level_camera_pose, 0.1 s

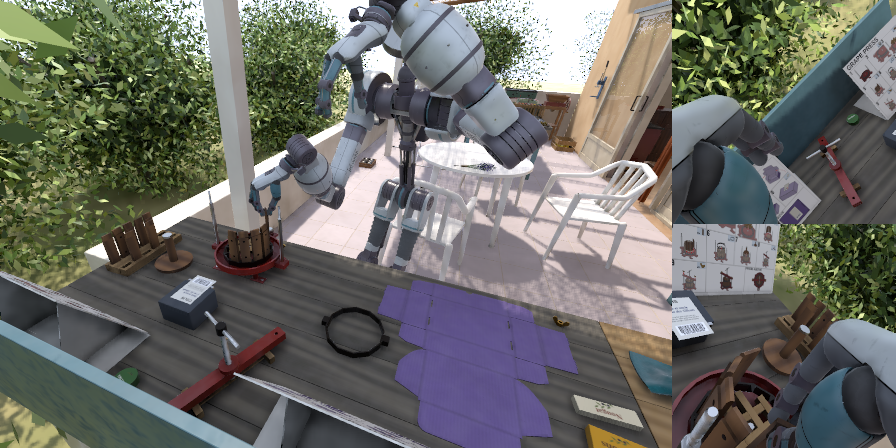R -235 509 980, -8 100 -2, -99 -8 -14, 3, tips 21 45 153, 30 67 155, 6 70 154. L 22 109 752, 0 100 0, 66 0 75, 119, tips 21 14 152, 30 -130 154, 6 -130 154. Base. Camera 743, 2 49 87, 100 -4 0
R441627495492600498401492486003t500500500i500500500m500500500 L506527438500600500566500575119t500500500i500500500m500500500 B500500500

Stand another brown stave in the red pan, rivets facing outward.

R441631495493600498401493491000t503517495i500489496m500495498
